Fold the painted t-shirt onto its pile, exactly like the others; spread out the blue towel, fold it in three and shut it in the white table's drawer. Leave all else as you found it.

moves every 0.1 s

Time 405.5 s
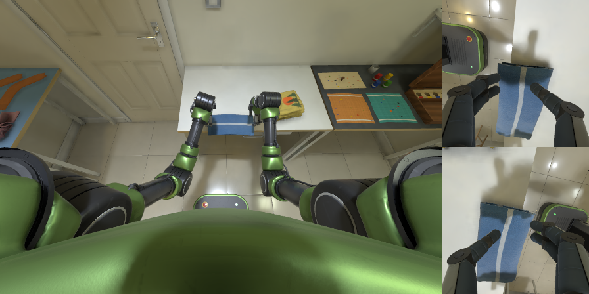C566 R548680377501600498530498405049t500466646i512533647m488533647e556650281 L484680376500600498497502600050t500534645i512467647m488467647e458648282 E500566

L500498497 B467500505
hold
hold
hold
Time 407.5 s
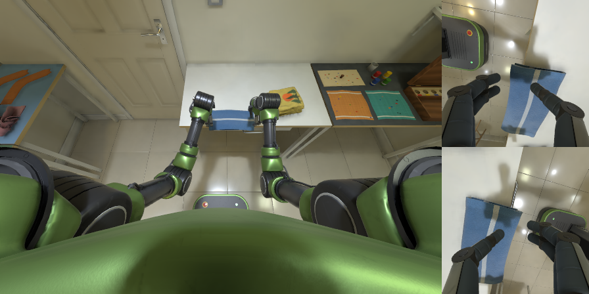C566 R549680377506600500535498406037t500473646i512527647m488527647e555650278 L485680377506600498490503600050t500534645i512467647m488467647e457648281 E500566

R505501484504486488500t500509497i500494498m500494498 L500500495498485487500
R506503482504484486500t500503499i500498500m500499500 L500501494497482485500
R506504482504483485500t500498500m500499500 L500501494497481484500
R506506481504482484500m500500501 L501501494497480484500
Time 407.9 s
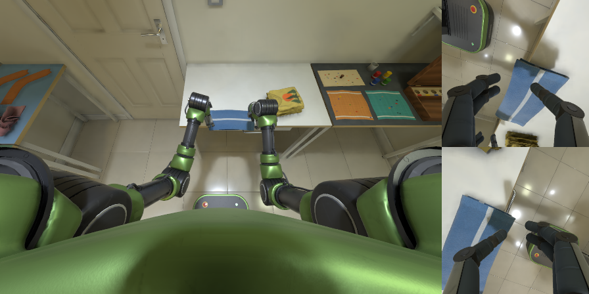C566 R551681372520598507550495414031t500476645i512524646m488525646e555652271 L485681375523597498473509596050t500534645i512467647m488467647e455649280 E500566

R506506482504482484500t500497501 L501500494497480484500
R506507483504482484500 L501500494497480485500
R506508483504482484500 L501501494497480485500
R506509484504482484500 L501501494496479485500
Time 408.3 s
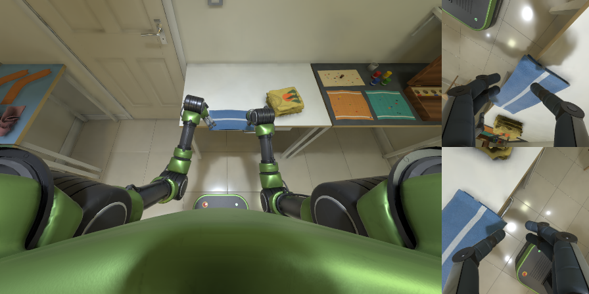C566 R553684367535592517565489425033t500474645i512524647m488524647e555654263 L486681374539592501455518587050t500534645i512467647m488467647e453650277 E500566

R506510485504482484500 L501501494496479485500
R505510486504482484500 L501500493496479485500
R505510487504482484500 L501501493497479485500
R505511487503482484500 L501501493497479485500
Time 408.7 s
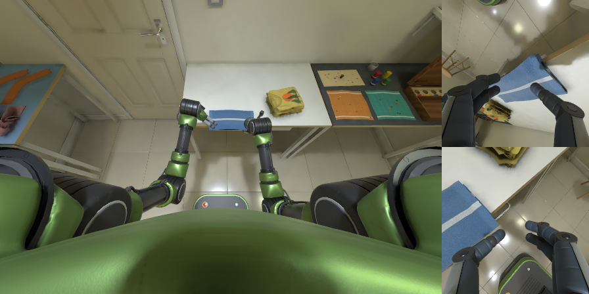C566 R556687363546584528576480438033t500474645i512524647m488524647e556655254 L487681372552585508440530574050t500534645i512467647m488467647e452651273 E500566

R505511488503482483500 L502501493497479486500
R504512489503482483500 L502501493496479486500
R504513491503482484500 L502501493496479486500
R504514491503482484500 L501501493496479487500
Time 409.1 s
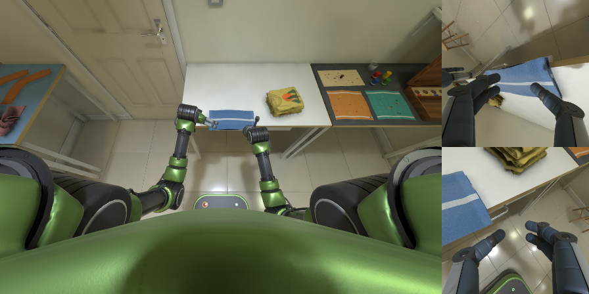C566 R557690360553575539581468451033t500474645i512524647m488524647e558654246 L488681371561578517431541560050t500534645i512467647m488467647e450653268 E500566

R504516492503482484500 L501501493496478487500
R505519491503482483500 L502501493496478487500
R505520492503482483500 L502501493496478487500
R505521492503481484500 L503501493497478487500
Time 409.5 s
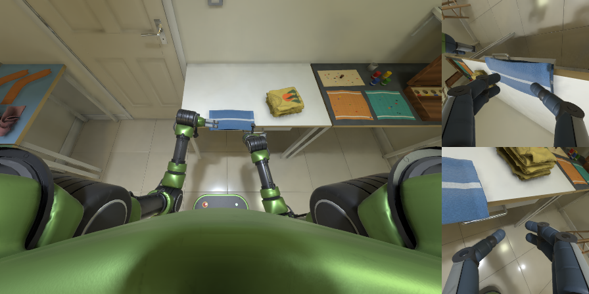C566 R559696358557562554582453468033t500474645i512524647m488524647e559654239 L488682369566568531425555538050t500534645i512467647m488467647e449654263 E500566

R504523492503481484500 L503501493497478488500
R504523493503482484500 L503501493496478488500
R504524493502482483500 L503500493496478488500
R504523494502482483500 L503501493496478488500
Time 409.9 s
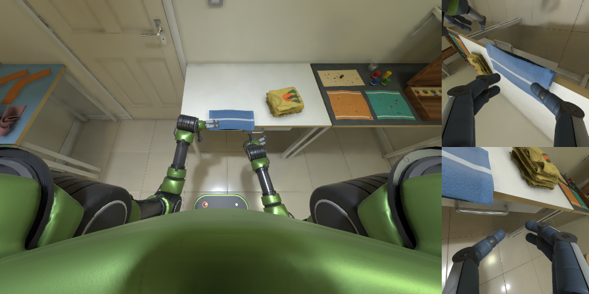C566 R560703357555551567578439483033t500474645i512524647m488524647e561653233 L489682368565561544427566517050t500534645i512467647m488467647e448654258 E500566

R504523494502482483500 L503501493496478488500
R503522495502482483500 L503501492496478489500
R502521496502481483500 L503500493496478489500
R502519497502481483500 L503501493496477489500
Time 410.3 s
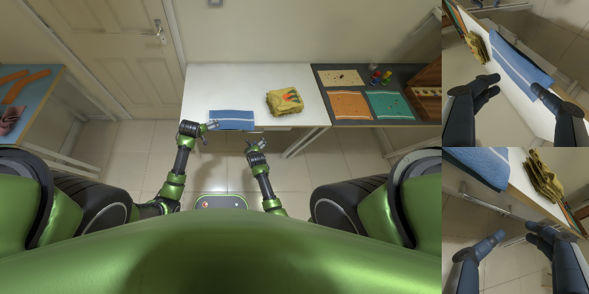C566 R561710356548539578567426496033t500474645i512524647m488524647e561652230 L490682366560556557434575497050t500534645i512467647m488467647e447655253 E500566

R501517498502481484500 L503501493496477489500
R501516500501482484500 L503500493496477489500
R501515501501482484500 L503500493496477490500
R501514503501482483500 L503500493496477490500
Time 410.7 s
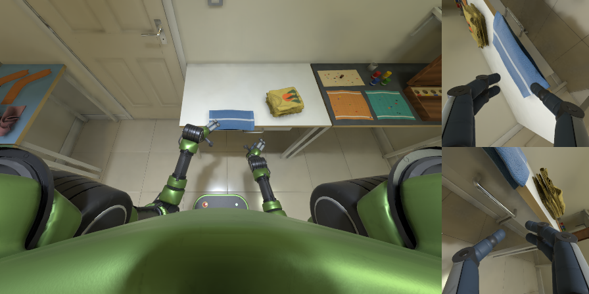C566 R561715357538530587553415507033t500474645i512524647m488524647e560652229 L491682364550552569446581478050t500534645i512467647m488467647e446655249 E500566

R502513505501482483500 L504500493496477490500
R501512507501481483500 L504501493496477490500
R502512509501481483500 L504501493496477491500
R501512510501481483500 L504500493496477491500
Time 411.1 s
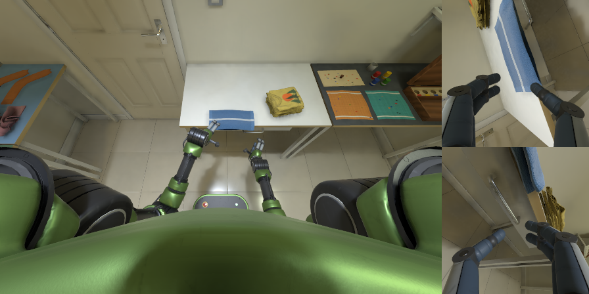C566 R561719359524523594534407514033t500474645i512524647m488524647e558653231 L492683363537551578462585463050t500534645i512467647m488467647e445655247 E500566

R501511511501482483500 L504500493496477491500
R501510512501482483500 L504500494496477491500
R501509513500482484500 L504500494496478492500
R500508512500484485500 L503500495496480493500
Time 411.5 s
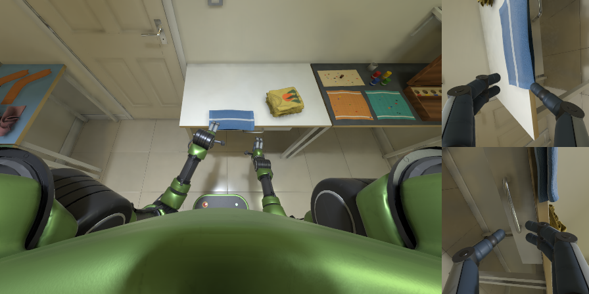C566 R561723363509520598513403518033t500474645i512524647m488524647e557653235 L493683361522551583481586452050t500534645i512467647m488467647e445655248 E500566

R500506511500487488500 L503499495497483494500
R500504508500490491500 L502499496497487496500
R500502505500493494500 L502499497498491497500
hold
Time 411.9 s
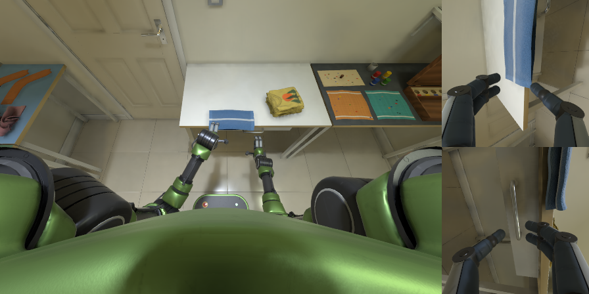C566 R561724366501519598502402519033t500474645i512524647m488524647e556654239 L493683360512553584491585448050t500534645i512467647m488467647e446655249 E500566

R499500500500498498500
L500500499
hold
hold
R500500502
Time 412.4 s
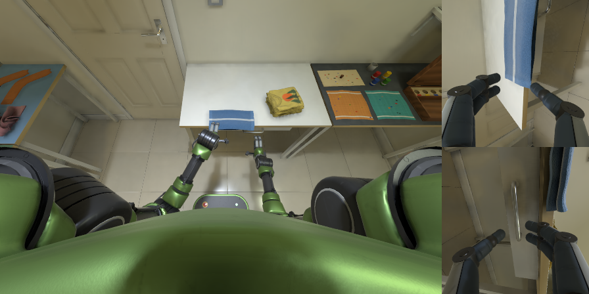C566 R561724366499519598500402519033t500474645i512524647m488524647e556654240 L494683360511553584493585447050t500534645i512467647m488467647e446655249 E500566

R500500505
R500501510
R500501514
R500502519
